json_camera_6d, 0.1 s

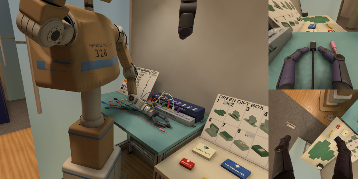R 80 -96 252, -3 95 30, 27 -28 92, 126, tips 0 -74 146, 0 74 147. L 200 224 1003, 66 50 -57, -72 18 -67, 25, tips 0 21 146, 0 -21 147. Base. Camera 1352, 3 -96 -29
{"right": {"position": [0.080, -0.096, 0.252], "rotation": [-0.962, -0.111, 0.248, 0.270, -0.276, 0.922], "gripper": 0.126, "thumb": [0.000, -0.074, 0.146], "index": [0.000, 0.074, 0.147]}, "left": {"position": [0.200, 0.224, 1.003], "rotation": [0.230, -0.848, -0.477, -0.719, 0.182, -0.671], "gripper": 0.025, "thumb": [0.000, 0.021, 0.146], "index": [0.000, -0.021, 0.147]}, "base": [0.000, 0.000, 0.000]}

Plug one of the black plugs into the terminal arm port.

{"right": {"position": [0.080, -0.096, 0.252], "rotation": [-0.962, -0.113, 0.248, 0.270, -0.275, 0.923], "gripper": 0.126, "thumb": [0.000, -0.074, 0.146], "index": [0.000, 0.074, 0.147]}, "left": {"position": [0.199, 0.227, 1.004], "rotation": [0.235, -0.843, -0.483, -0.716, 0.186, -0.673], "gripper": 0.026, "thumb": [0.000, 0.022, 0.146], "index": [0.000, -0.021, 0.147]}, "base": [0.000, 0.000, 0.000]}
